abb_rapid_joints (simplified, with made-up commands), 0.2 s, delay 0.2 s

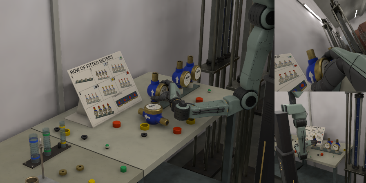R joints -77 3 89 -94 -95 143, 428 352 104, 93 21 -29, 33 -80 50, 75, tips 20 10 148, 27 104 150, 4 102 150, -17 97 145. Torso joints 650. Base. Camera -1325 1572 941, 79 -49 -37, -53 -85 0
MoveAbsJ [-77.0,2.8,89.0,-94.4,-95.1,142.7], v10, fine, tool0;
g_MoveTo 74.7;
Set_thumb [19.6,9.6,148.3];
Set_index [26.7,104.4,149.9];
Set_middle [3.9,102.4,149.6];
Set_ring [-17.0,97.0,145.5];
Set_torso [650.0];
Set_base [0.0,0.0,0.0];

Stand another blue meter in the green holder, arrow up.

MoveAbsJ [-77.1,3.2,88.0,-95.1,-95.2,142.9], v20, fine, tool0;
g_MoveTo 62.4;
Set_thumb [19.8,8.6,148.3];
Set_index [27.6,104.7,149.9];
Set_middle [3.9,103.6,149.7];
Set_ring [-16.8,98.0,145.5];
